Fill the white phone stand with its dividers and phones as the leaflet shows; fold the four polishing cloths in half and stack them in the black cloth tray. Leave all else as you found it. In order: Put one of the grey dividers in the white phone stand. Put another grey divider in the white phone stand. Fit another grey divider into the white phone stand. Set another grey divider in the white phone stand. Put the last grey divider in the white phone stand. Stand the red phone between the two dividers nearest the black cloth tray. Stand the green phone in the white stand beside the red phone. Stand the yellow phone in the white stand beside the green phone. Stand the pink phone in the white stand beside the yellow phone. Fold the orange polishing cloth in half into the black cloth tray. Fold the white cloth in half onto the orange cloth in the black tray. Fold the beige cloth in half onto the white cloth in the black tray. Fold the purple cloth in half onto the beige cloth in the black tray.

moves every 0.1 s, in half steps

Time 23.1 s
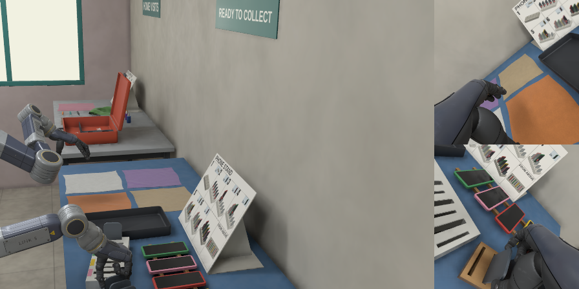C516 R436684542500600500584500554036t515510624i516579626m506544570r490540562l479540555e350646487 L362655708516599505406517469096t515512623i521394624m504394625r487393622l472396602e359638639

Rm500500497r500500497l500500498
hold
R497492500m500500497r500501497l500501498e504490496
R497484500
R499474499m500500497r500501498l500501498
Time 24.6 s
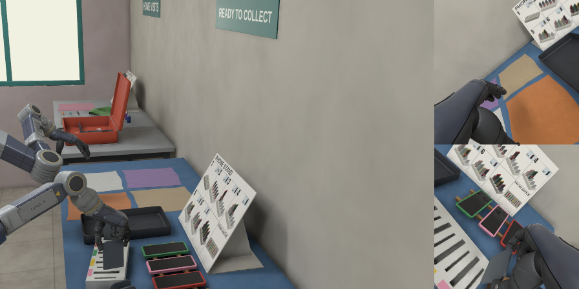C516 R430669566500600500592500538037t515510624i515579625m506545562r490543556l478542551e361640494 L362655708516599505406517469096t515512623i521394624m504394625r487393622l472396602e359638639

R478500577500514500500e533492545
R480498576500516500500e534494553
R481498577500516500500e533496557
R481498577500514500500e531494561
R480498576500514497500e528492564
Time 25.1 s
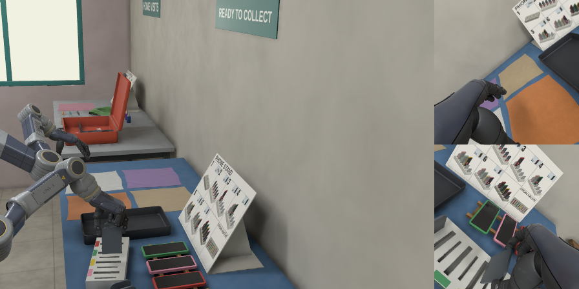C516 R425669588500600500597500525037t515510624i515579625m506545562r490543556l478542551e370638508 L363655708516599505406517469096t515512623i521394624m504394625r487393622l472396602e359638639

R480500573500516497500e525492566
R480500570500514500500
R483498564501512501500
R485498557500512500500
R487506542500510500500
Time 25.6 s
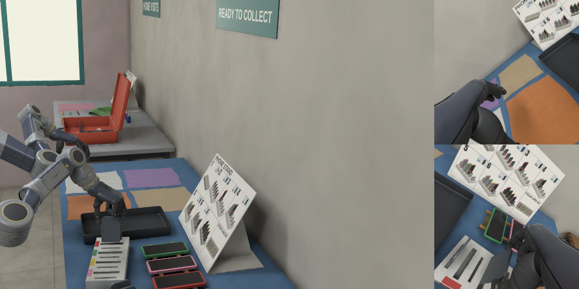C516 R421669605500600499599500513037t515510624i515579625m506545562r490543556l478542551e375636526 L362655708516599505406517469096t515512623i521394624m504394625r487393622l472396602e359638639

R492514527
R495518513501502499500
R497518506
R497512500
hold
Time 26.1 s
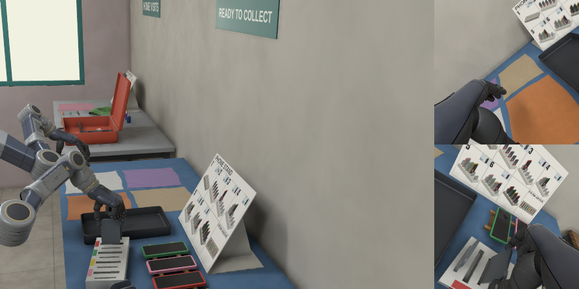C516 R420674608500600500599500511037t515510624i515579625m506545562r490543556l478542551e375638530 L362655708516599505406517469096t515512623i521394624m504394625r487393622l472396602e359638639

hold
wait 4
R499500496
hold
R499498499
hold
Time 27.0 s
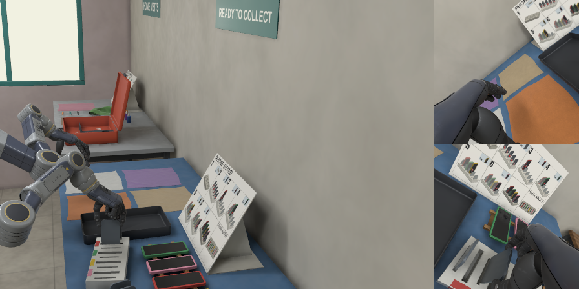C516 R420674608500600500599500511037t515510624i515579625m506545562r490543556l478542551e375638530 L362655708516599505406517469096t515512623i521394624m504394625r487393622l472396602e359638639

R497500500
R497506500
R499510501499502499500e503496503
R499510501
R497510500
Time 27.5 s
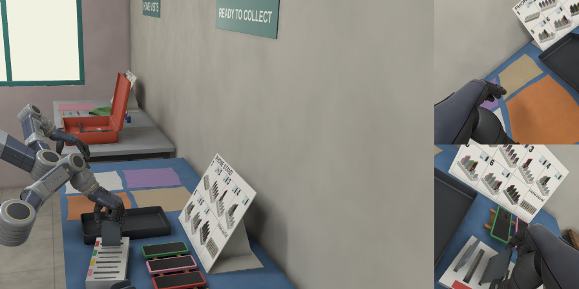C516 R420676608501600500600499510037t515510624i515579625m506545562r490543556l478542551e375638530 L362655708516599505406517469096t515512623i521394624m504394625r487393622l472396602e359638639

R497512500
R499510499
R499510499
R499508499
R499504499
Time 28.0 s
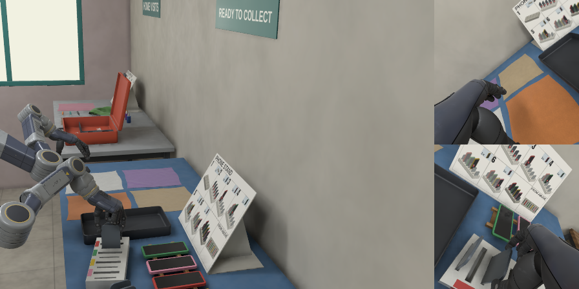C516 R420679608501600499600499510037t515510624i515579625m506545562r490543556l478542551e374639530 L362655708516599505406517469096t515512623i521394624m504394625r487393622l472396602e359638639

hold
hold
R497504497
R497510497
R497514497
R499514499
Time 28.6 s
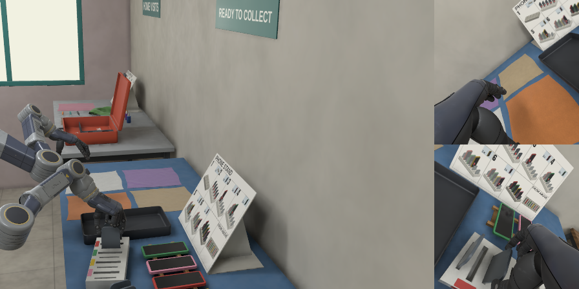C516 R420681608501600500599499510037t515510624i515579625m506545562r490543556l478542551e373641530 L362655708516599505406517469096t515512623i521394624m504394625r487393622l472396602e359638639

R499512499
R499512499
R499512499
R499510499
hold
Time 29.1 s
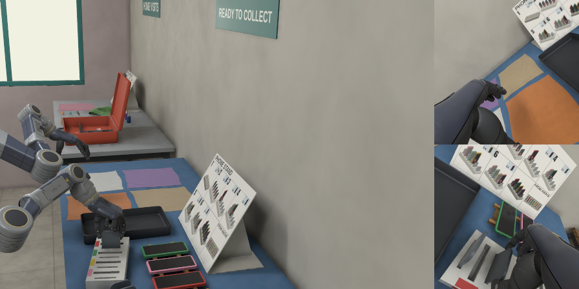C516 R420684608501600500600499510037t515510624i515579625m506545562r490543556l478542551e373642529 L362655708516599505406517469096t515512623i521394624m504394625r487393622l472396602e359638639

hold
R497504500t501514499i501486498
Rt500505500i500495500
Rt500499500i500501500
Rt500498500i500502500
Rt500497500i500503500
Rt500496500i500504500
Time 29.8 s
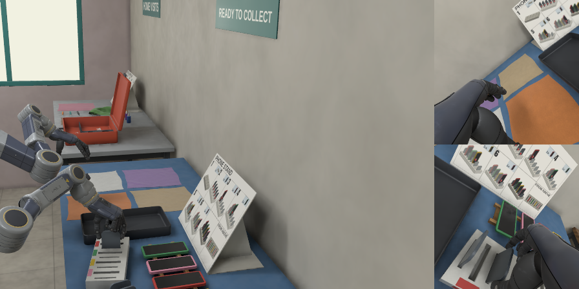C516 R420685608501600499600499510041t515507624i515582625m506545562r490543556l478542551e373642530 L363655708516599505406517469096t515512623i521394624m504394625r487393622l472396602e359638639

Rt500490500i500513500m500499505r500500503l500498504
Rt500493500i500511500m500499506r500499504l500499503
R499498499m500500506r500498507l501498505
Rm500500506r500499504
Rm500500506r500501503l500500502
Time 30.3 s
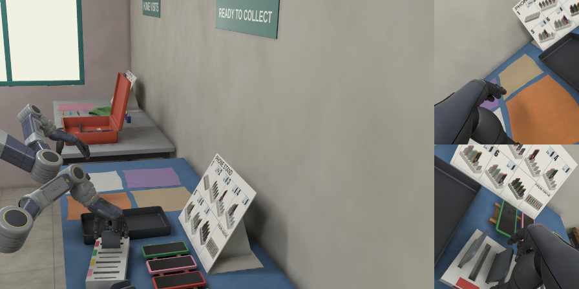C516 R420685608501600499600499510054t515499624i515594626m506544570r490541562l479539556e373642530 L362655708516599505406517469096t515512623i521394624m504394625r487393622l472396602e359638639

Rr500500502l500500502
Rr500500502
hold
Rr500500502l501500502
R499498499
R499490499r500499501
R499480499
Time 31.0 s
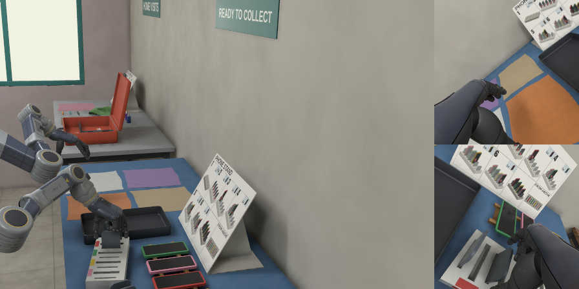C516 R420684608501600499600499510054t515499624i515594626m506544574r490541566l479539559e373642530 L362655708516599505406517469096t515512623i521394624m504394625r487393622l472396602e359638639

R497470500
R497462500e513478502
R499452496
R502448490500498500500
R507458466499494501500
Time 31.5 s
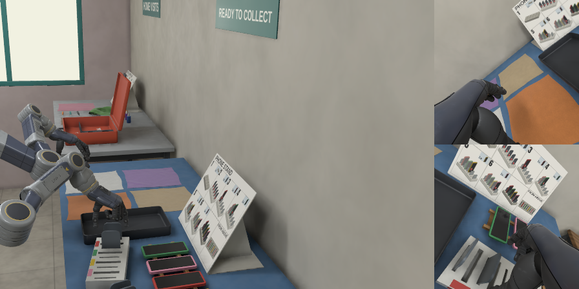C516 R420673607501600499599499510054t515499624i515594626m506544574r490540566l479539559e375637529 L362655708516599505406517469096t515512623i521394624m504394625r487393622l472396602e359638639

R513474443499490501500
R519488426500488500500
R521498422500486500500e481506425
R521500422500486500500e478502428
R519500423500486500500e473504432
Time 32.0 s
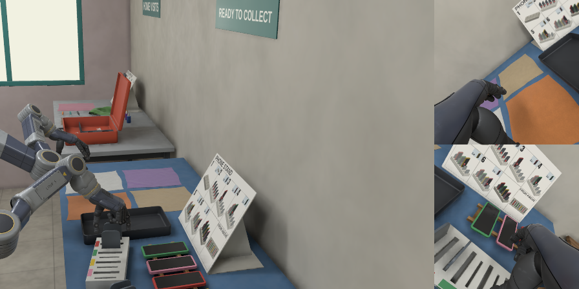C516 R425670591501600499598499521054t515499624i515594626m506544574r490540566l479539559e372638512 L362655708516599505406517469096t515512623i521394624m504394625r487393622l472396602e359638639

R519500423500486500500e472506436
R521498422500486500500e470504441
R521498422501486501500e470502446
R521498422501486501500
R521498422500486500500
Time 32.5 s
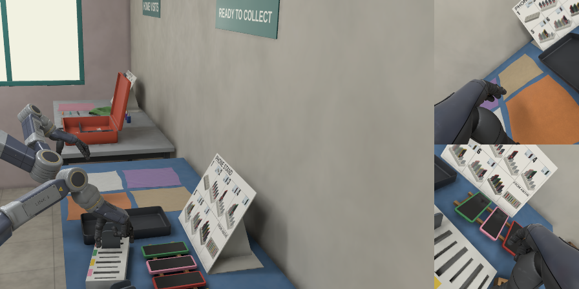C516 R432669567500600500594500535054t515499624i515594626m506544574r490540566l479539559e363639496 L362655708516599505406517469096t515512623i521394624m504394625r487393622l472396602e359638639

R521498422500486500500
R521500422500486500500
R519500423500486500500e477490466
R519500423500486500500
R519500423500486500500
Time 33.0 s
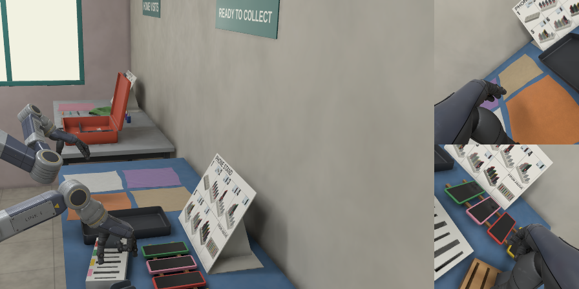C516 R438669546500600500588500547054t515499624i515594626m506544574r490540566l479539559e356638486 L362655708516599505406517469096t515512623i521394624m504394625r487393622l472396602e359638639

R517512433500488500500
R514526447500490500500
R506540471
R500544492
R497542500
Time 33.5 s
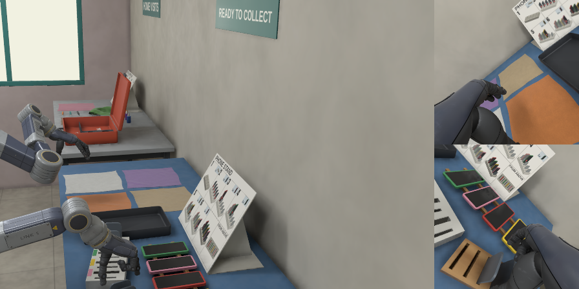C516 R441677534500600501584500554054t515499624i515594626m506544574r490540566l479539559e352641485 L363655708516599505406517469096t515512623i521394624m504394625r487393622l472396602e359638639

R497534500e497508503
R497524500
R500516500
hold
hold
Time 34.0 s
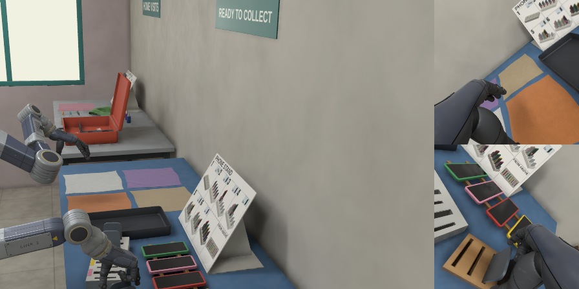C516 R441684534500600500584500554054t515499624i515594626m506544574r490540566l479539559e351643485 L362655708516599505406517469096t515512623i521394624m504394625r487393622l472396602e359638639

hold
R497498500
Rt500504500i500497500
Rt500505500i500496500
Rt500505500i500496500
Rt500505500i500496500
Rt500505500i500496500
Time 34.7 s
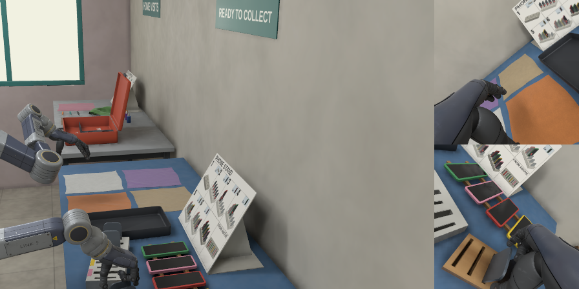C516 R441684534500600500584500554046t515505624i515589626m506544574r490540566l479539559e351643485 L362655708516599505406517469096t515512623i521394624m504394625r487393622l472396602e359638639

Rt500504500i500496500
Rt500504500i500496500
Rt500504500i500496500
Rt500504500i500496500
Rt500504500i500496500
Rt500502500
Rt501509499i501491499m500500498r500500498l500500498
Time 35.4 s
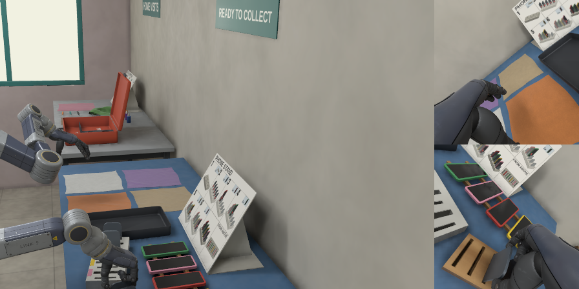C516 R441684534500600500584500554037t515511624i515583626m506544574r490540566l479539559e351643485 L362655708516599505406517469096t515512623i521394624m504394625r487393622l472396602e359638639

Rt501516498i502484498m500500497r500500497
Rt501517498i502484498m500500497r500500497l501500497
Rt501519498i502482498m500500497r500500497
Ri501482498m500500497r500500497l501501498
Rm500500497r500500497l500500498
